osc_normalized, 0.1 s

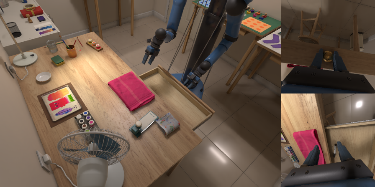R 529 -25 849, 45 0 -89, -89 -1 -45, 58. L 316 225 672, 77 0 -63, -1 100 0, 34. Base. Camera 1182 717 1656, -41 -50 -76, -81 59 5

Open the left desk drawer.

[0.000, 0.000, 0.000, 0.000, 0.000, 0.000, -0.24, -0.019, 0.003, 0.000, 0.000, 0.000, 0.000, 1.00, 0.000, 0.000, 0.000]
